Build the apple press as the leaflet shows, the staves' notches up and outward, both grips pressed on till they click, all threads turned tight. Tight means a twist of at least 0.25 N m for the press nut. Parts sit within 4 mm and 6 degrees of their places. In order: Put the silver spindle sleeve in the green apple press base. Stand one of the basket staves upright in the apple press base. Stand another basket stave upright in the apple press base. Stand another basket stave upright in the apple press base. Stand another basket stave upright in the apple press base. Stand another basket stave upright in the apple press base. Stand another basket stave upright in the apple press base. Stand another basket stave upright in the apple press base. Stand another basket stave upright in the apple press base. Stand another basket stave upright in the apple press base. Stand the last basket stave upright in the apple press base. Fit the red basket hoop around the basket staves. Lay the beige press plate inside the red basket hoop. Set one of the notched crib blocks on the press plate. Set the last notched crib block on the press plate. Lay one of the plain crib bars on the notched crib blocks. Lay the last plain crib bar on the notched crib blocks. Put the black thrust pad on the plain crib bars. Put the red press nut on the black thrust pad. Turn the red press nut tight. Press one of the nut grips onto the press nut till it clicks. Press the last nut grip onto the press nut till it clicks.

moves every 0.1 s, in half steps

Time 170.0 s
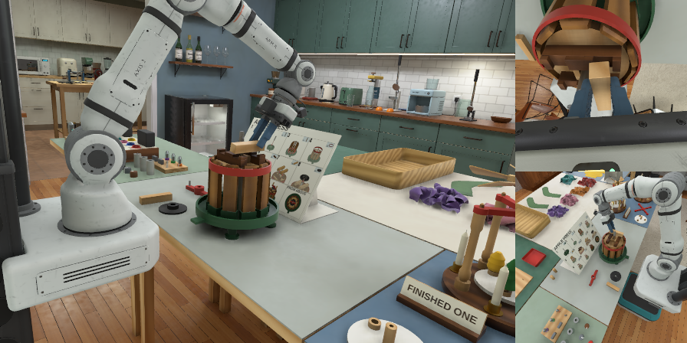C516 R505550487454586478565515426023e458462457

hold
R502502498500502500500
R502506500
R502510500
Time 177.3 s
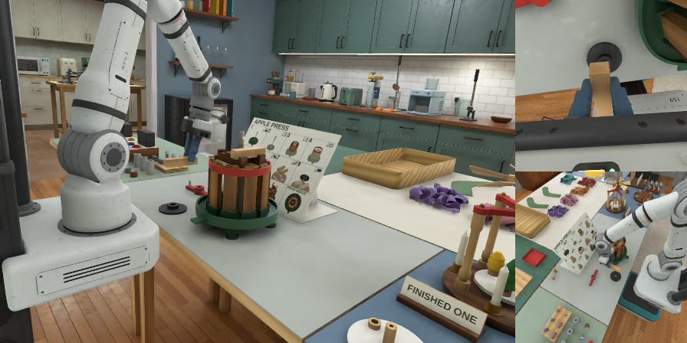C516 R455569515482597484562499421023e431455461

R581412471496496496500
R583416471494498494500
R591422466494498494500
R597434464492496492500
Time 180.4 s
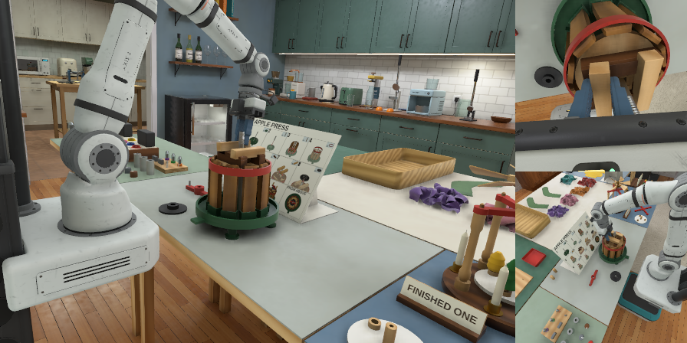C516 R494553500489596474565487425023e441456456

R500502500512500509500
R500502500510500510500
R502504498510500510500
R502506498508500506500
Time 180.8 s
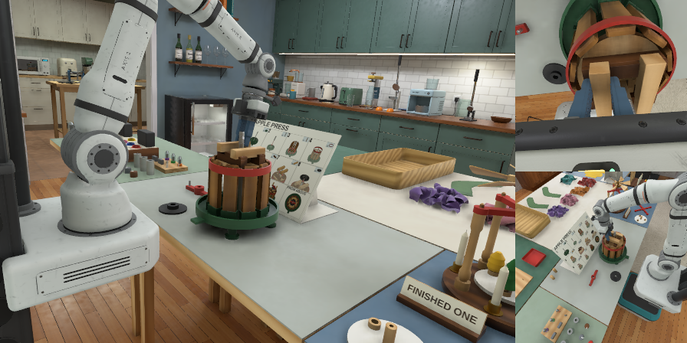C516 R494553499483597482566498424023e442456454

R500508498
R500506500
hold
hold
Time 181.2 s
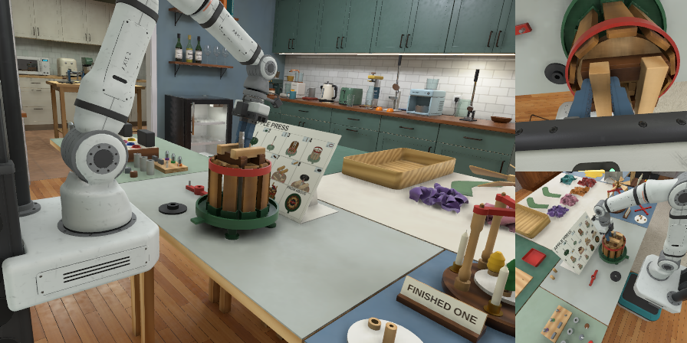C516 R494555499482597484566500424023e442456454

R500502500500500500510
R500502500500500500508
hold
hold
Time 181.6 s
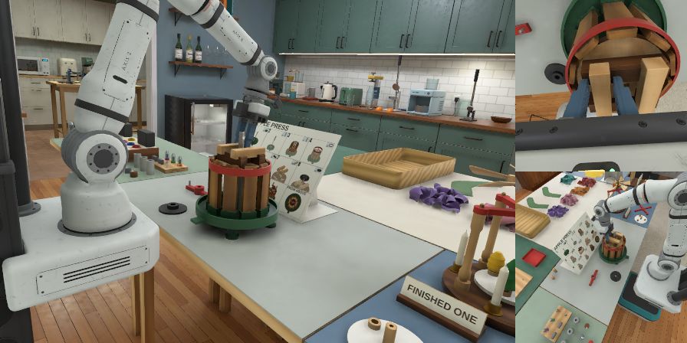C516 R494555499482597484566500424031e442456454

R500488500
R500470500
R494460504500496500500
R483460515500490496500
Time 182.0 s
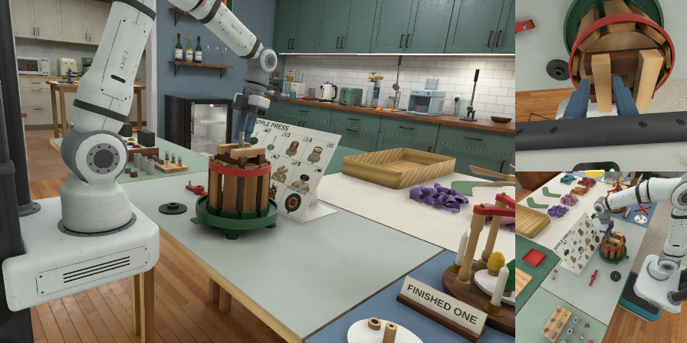C516 R494549500482597483567499426031e441455453

R463470530502480492521
R436486547504466490500
R416512550502460490500
R406540538500464494500
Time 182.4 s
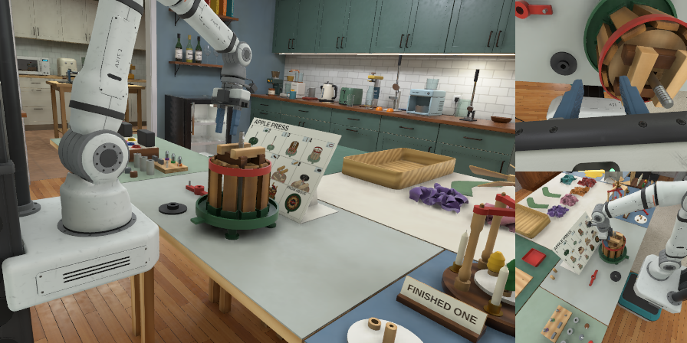C516 R479548509494598481583494444051e433453452

R407562520500470500500
R410578504498476506500
R414588496496480508500
R418594491496480508500
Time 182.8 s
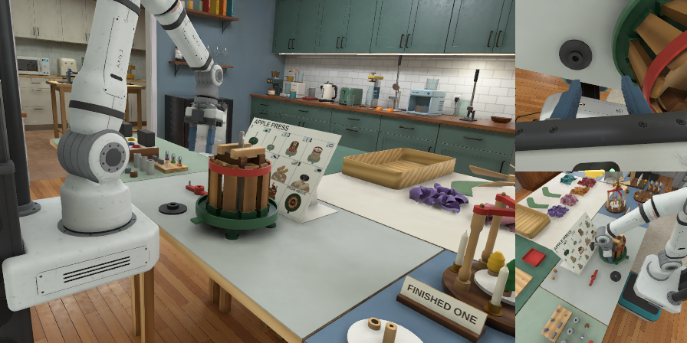C516 R460566510494597478592496460052e429453455

R423594489496480508500
R430592491498478506500
R442586492500480504500
R456576492500484502500
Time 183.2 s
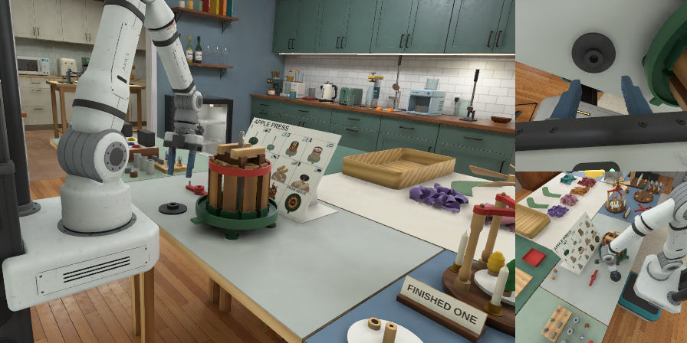C516 R446585508495597476597499474052e429456465

R474562493500490502500
R488546497
R496528498
R498512498
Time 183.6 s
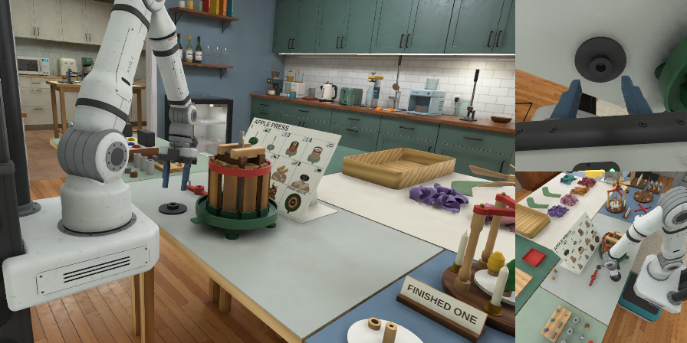C516 R443594508495597476597500477052e430459473

hold
R500498500
hold
hold
R500516498
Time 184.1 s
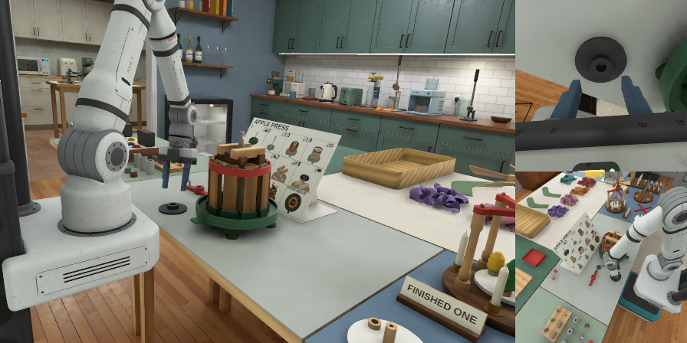C516 R443594508495597476597500477052e430459473

R500534496
R500546494
R500548494500498500500
R500544494
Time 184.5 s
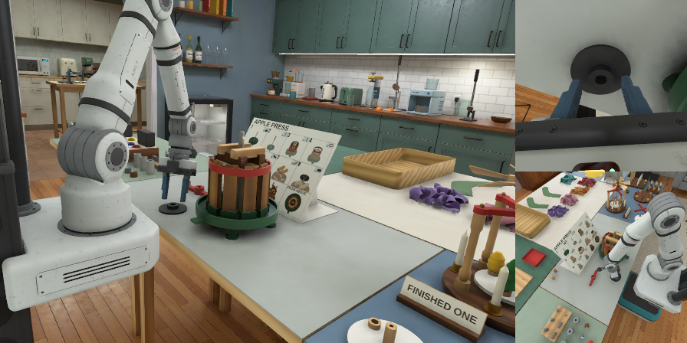C516 R443604507495597476598500478052e433463480

R500534496500500500473
R500518498
hold
R500500500
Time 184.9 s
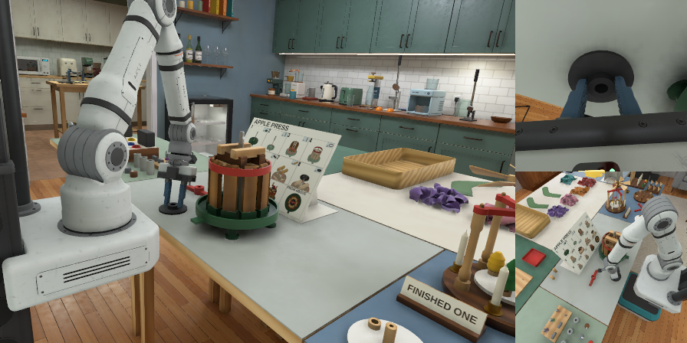C516 R443608506495597475598500478035e434466484

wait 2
R500496500
R500482500
R500462500
R502436498500502500500
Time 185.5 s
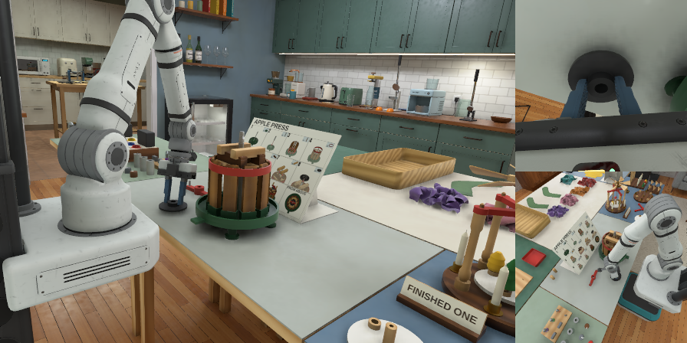C516 R443604506495597476598500478035e433464481

R508416498500504500500
R520396497500510500500
R532386495500518502500
R542382490498522502500
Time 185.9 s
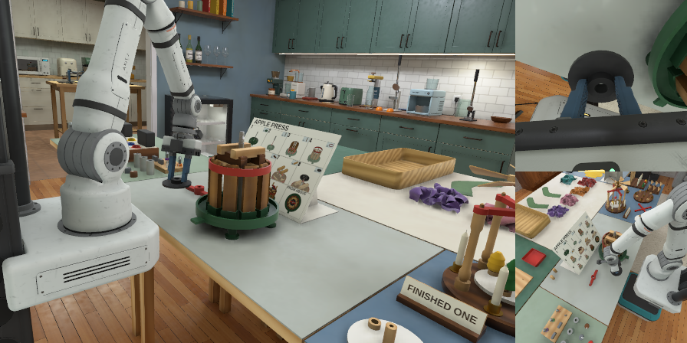C516 R446586506493597476596500472035e429455462

R546384488498522500500
R550386488498524500500
R551386486498524498500
R557390482498524498500
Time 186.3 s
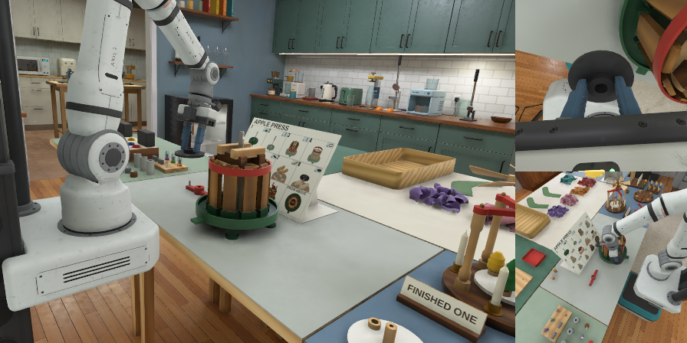C516 R457558502488597477589500454035e426451447

R563394479500524498500
R575406475500526498500
R587418472498528498500
R597440470498528500500
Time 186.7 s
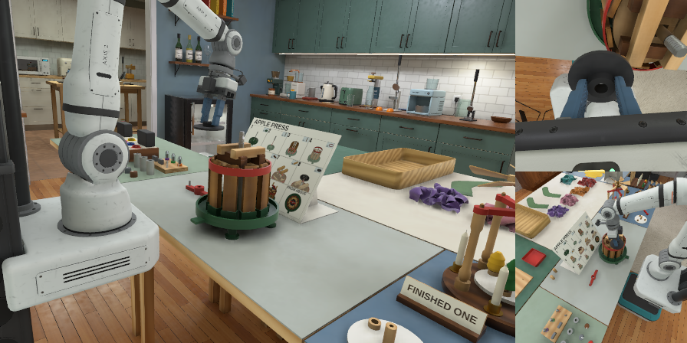C516 R473537497485597480578500438035e425451441

R601462470500524500500
R591486470500520498500
R573504475500516498500
R545520484500510500500
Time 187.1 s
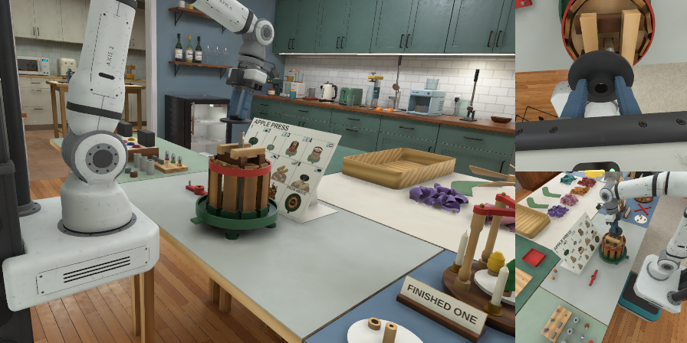C516 R492533490482597483567500426035e432452444

R522528493500504500500
R506518498
hold
hold
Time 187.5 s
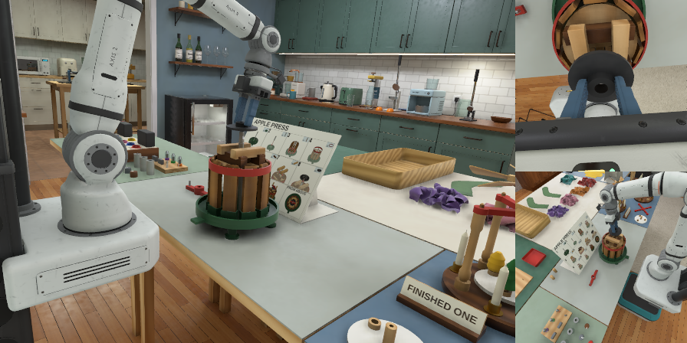C516 R495537489481597483566500425035e434452445

hold
R500500500
R502502500
R502504500
R500506500
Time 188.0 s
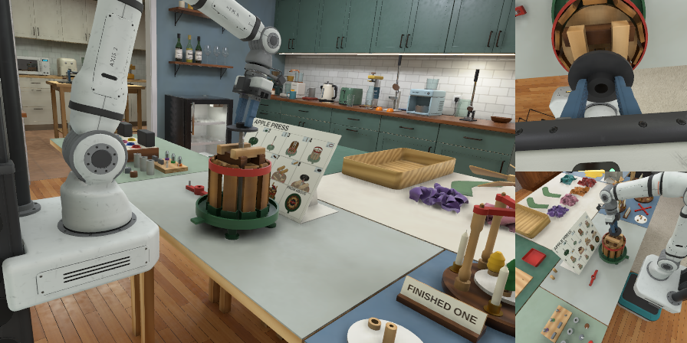C516 R495538489481597483566500425035e435452446

R498508500
R500508500
R500508500
R500510500
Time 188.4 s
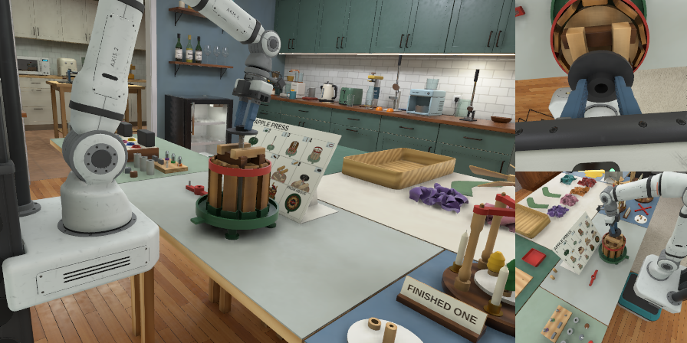C516 R495540489481597483566500425035e435453446

R500510500
R500510500
R500508500
R500508500
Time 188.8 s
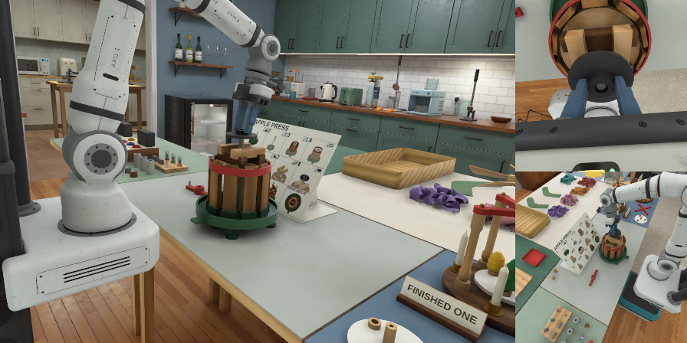C516 R495542489481597483566500425035e436453447

R500510500
R500510500
R500508500
R500508500
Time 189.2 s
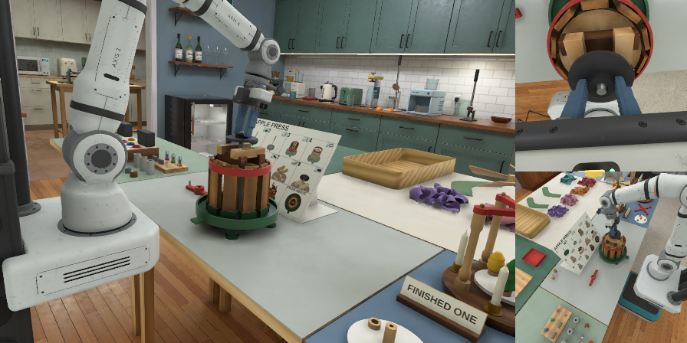C516 R495545489481597483566500425035e437453447

R500508500
R500510500
R498510500
R498508498
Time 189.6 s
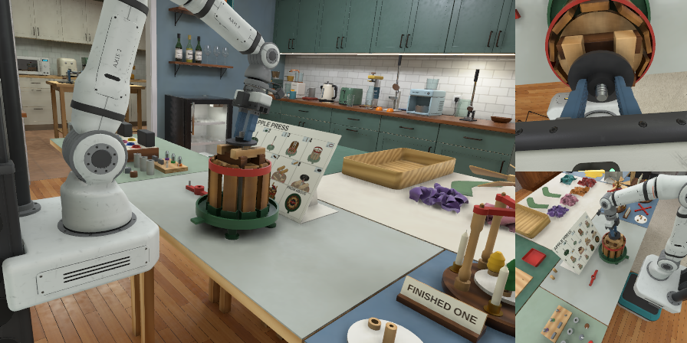C516 R495547489481597483566500425035e437453448

R500508500
R502508500
R500508500
hold
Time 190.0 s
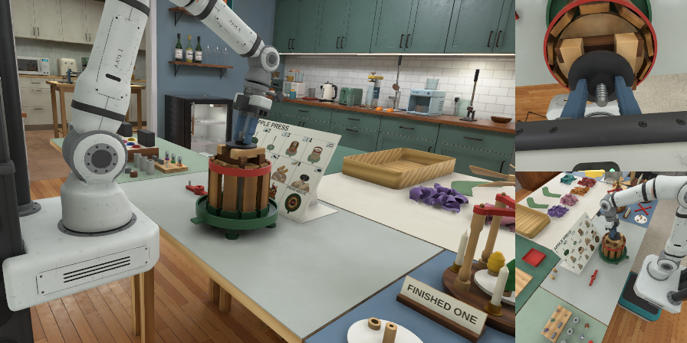C516 R495549489481597483566500425035e438453448

hold
hold
R500498500
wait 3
R500500500500500500510
R500500500500500500508
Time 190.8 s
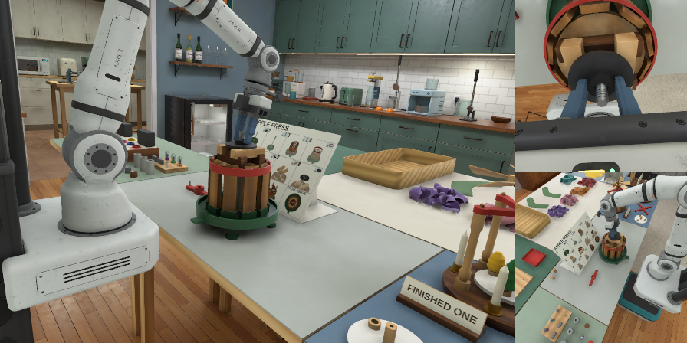C516 R495549489481597483566500425036e438454448

hold
hold
R500494500
R500478500
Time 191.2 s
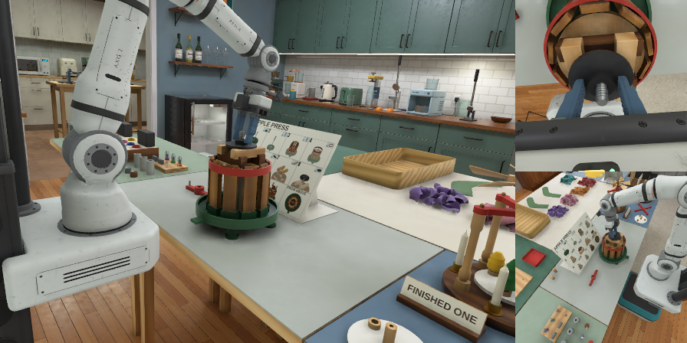C516 R495548489481597483566500425043e438453448

R500460500
R498446500
R494446510502492498509
R487462533504478498500
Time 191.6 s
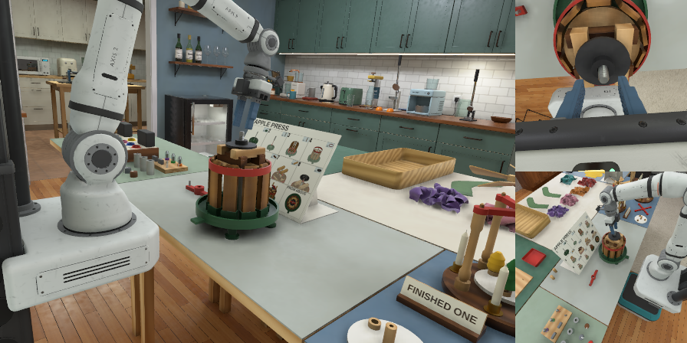C516 R494538491483597484569500428045e435452446

R476482555504464498500
R465508578506452498500
R456528588510444498500
R450548588510444498500
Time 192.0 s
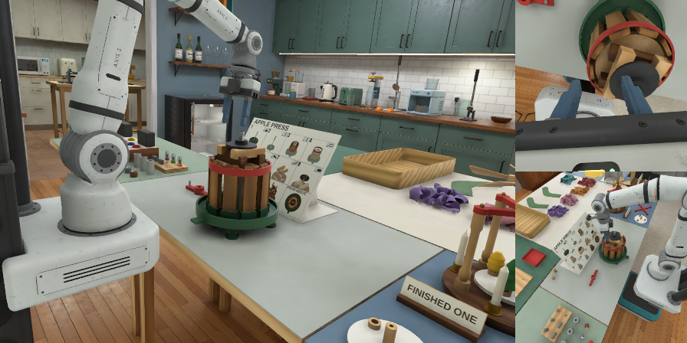C516 R486540508491598484591501458052e433453450

R447564582510448500500
R447576576512452501500
R447582572512456501500
R445586566512458501500
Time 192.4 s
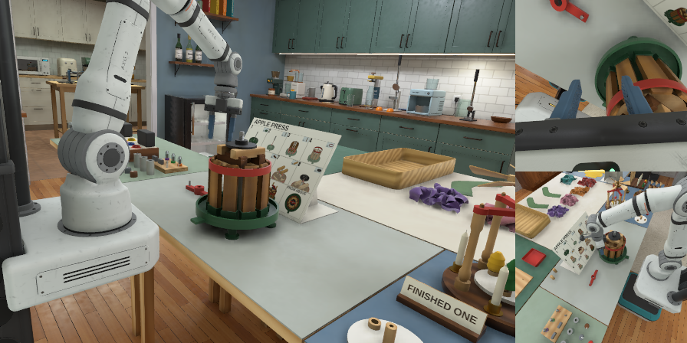C516 R475557524496599489600503491052e434455459

R445588566512458501500
R447586566512458501500
R449584568512458499500
R451584566512458498500
